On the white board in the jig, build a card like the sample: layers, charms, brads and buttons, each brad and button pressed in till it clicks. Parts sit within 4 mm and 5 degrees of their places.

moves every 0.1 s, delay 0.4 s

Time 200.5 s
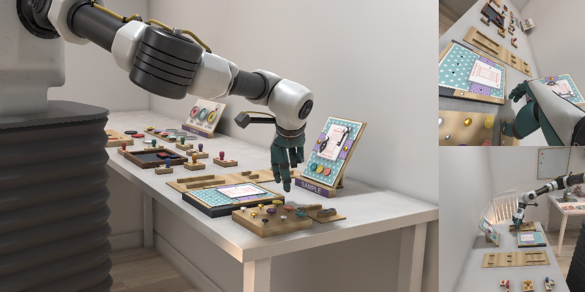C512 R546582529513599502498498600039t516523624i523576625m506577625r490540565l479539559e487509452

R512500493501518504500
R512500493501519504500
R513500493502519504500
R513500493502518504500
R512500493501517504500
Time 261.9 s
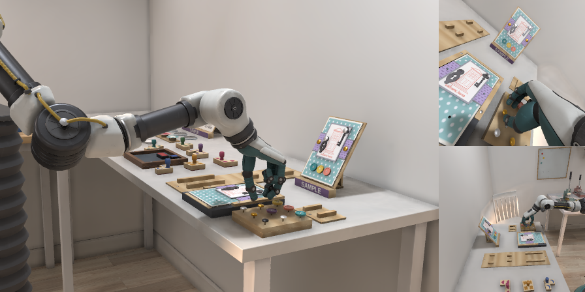C512 R530585516500600500587500550020t515529625i523564625m506564625r490540567l478539559e437546470

R497510499
R498507500
R499505501
R499503500
hold
hold
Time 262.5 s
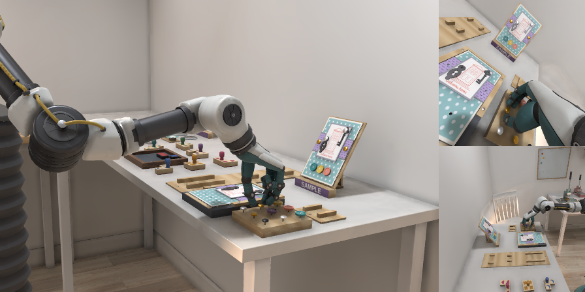C512 R530589515500600500587500550020t515529625i523564625m506564625r490540567l478539559e436547471

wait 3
Rt500506500i500495500m500496500
hold
Rt500506500i500495500m500496500
Rt500505500i500495500m500496500
Rt500501500i500498500m500496500
Rt500503499m501500500r500500499
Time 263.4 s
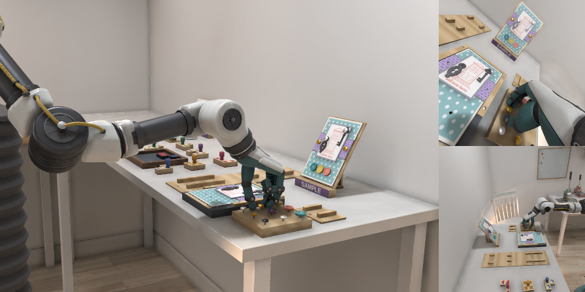C512 R530590515500600500587500550015t515532625i524562625m506563625r490540567l478539559e435547471

Rt501504499m500501500r500500498l501500499
Rr500500497l501500498
R499495501t501503499
R499488501i499497499r500500498
R497483504
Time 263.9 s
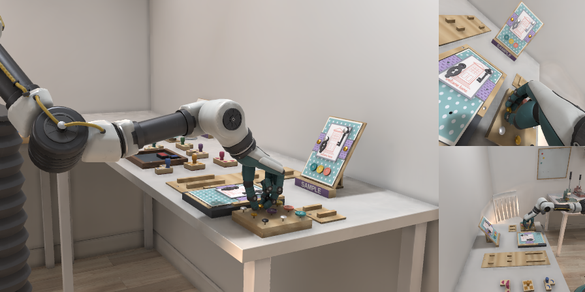C512 R530590515500600500587500550009t515535625i524559626m507559625r490540566l478539559e435547471

R493482511
R488484524
R482490537
R478495544
R478496545
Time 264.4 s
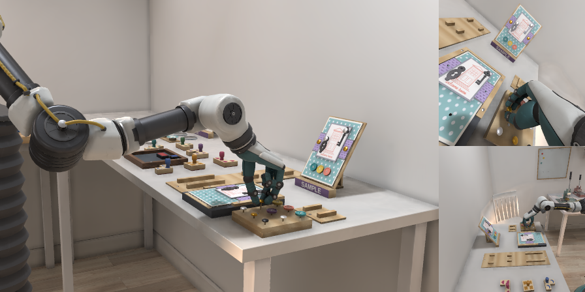C512 R529586517500600500587500550008t515536624i524559626m506560625r490540563l479539557e436547471

R480496542
R481496539
R483496534
R485497529
R488497525
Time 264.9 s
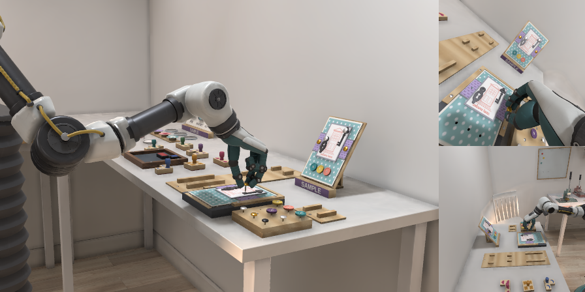C512 R520582536500600500587500550008t515536624i524559626m506560625r490540563l479539557e431555487

R490498521
R492500515
R495504508
R497505503
R498504501
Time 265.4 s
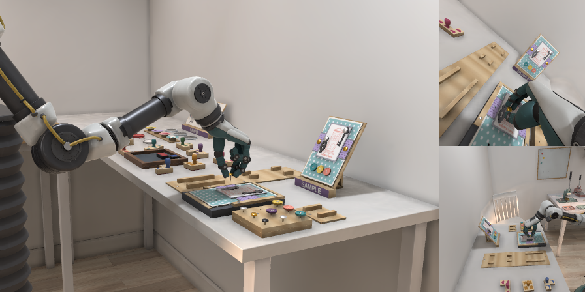C512 R512581552500600500587500550008t515536624i524559626m506560625r490540563l479539557e426558502

R499501500
R499500500
hold
hold
hold
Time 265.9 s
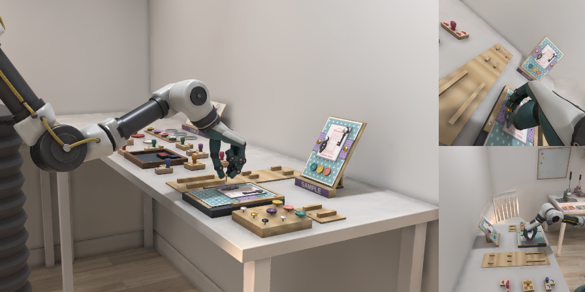C512 R511584555500600500587500550008t515536624i524559626m506560625r490540563l479539557e424559504

hold
R499501500
R500503500
R500504500
R499502500
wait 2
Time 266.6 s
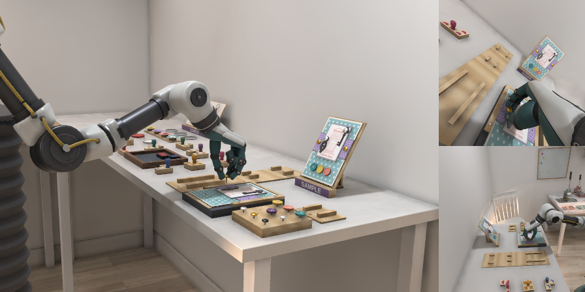C512 R511585555500600500587500550008t515536624i524559626m506560625r490540563l479539557e424559504

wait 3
R499499500
R499500500
R499501500
R499502501
R498502501
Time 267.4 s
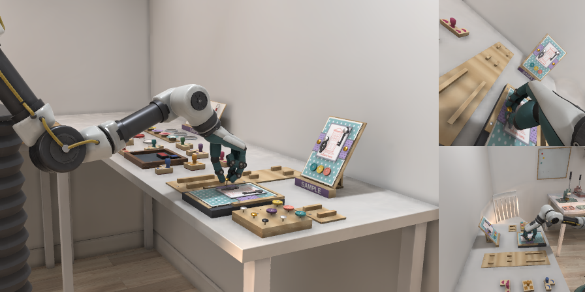C512 R511586555500600500587500550008t515536624i524559626m506560625r490540563l479539557e424559504

R498502500
R499502499
hold
hold
hold
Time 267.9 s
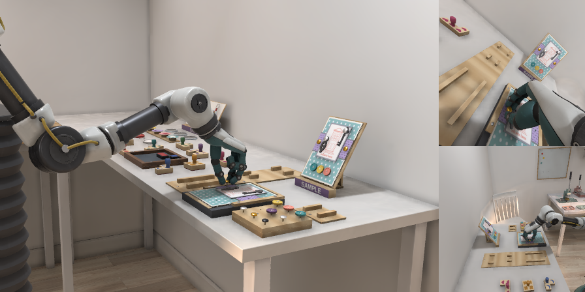C512 R511588555500600500587500550008t515536624i524559626m506560625r490540563l479539557e423559504

Rt500501500i500499500
Rt499500500i500499500
Rt500498500i500502500m500502500
Rt500496500i500504500m500505500
Rt501494500i500506500m500506500r500500501l500500501
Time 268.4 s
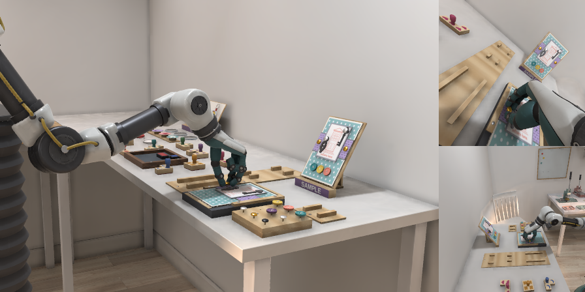C512 R511589555500600500587500550008t515536624i524559626m506560625r490540563l479539557e423559504

Rm500503500r500500502
Rt500497500i500502499l500500502
Rr500500502
R498494500i500499500
R498486500
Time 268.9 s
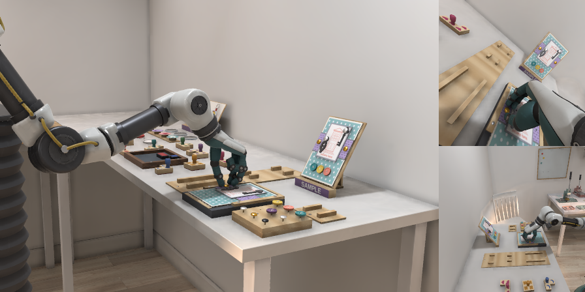C512 R511589555500600500587500550018t515531625i524564626m506565625r490540564l479539558e423559504

R500481495500500497500
R502481486501500493500
R503486474502501489500
R505491465504501485500
R506496459504500484500
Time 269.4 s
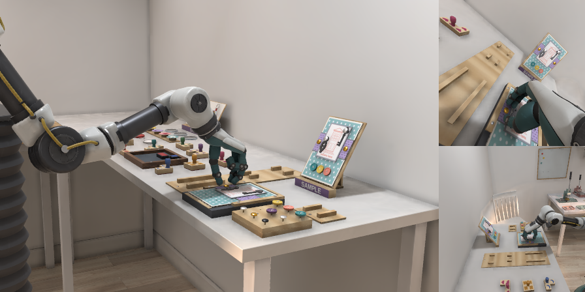C512 R511585555501600500587499550020t515529625i524564626m506565625r490540566l479539559e424559503

R507497455504499484500
R509497453503500489500
R510497452501500496500
R511497454499500503500
R512498457498500510500
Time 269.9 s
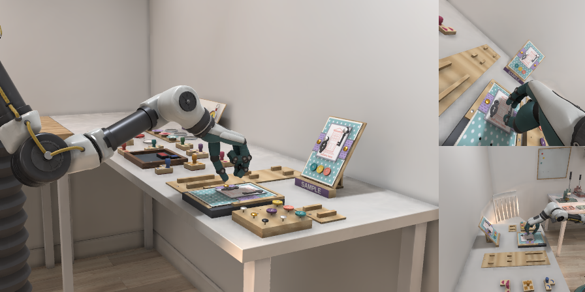C512 R515581539523597505584477549020t515529625i524564626m506565625r490540566l479539559e419560477

R511499463497500513500
R509498470497500513500
R507498475497500512500
R506497479497500510500
R505499483498500508500
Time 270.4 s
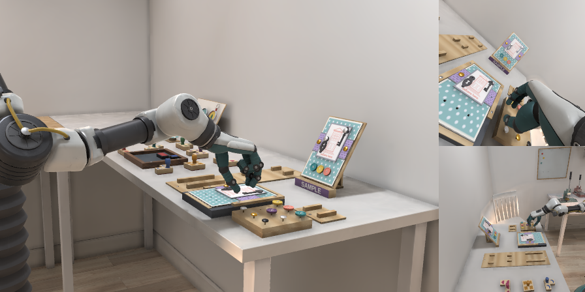C512 R522580515521598506585479549020t515529625i524564626m506565625r490540566l479539559e427543451

R504501487498500506500
R502504491499500504500
R500507496499500502500
R499507500
R499504501
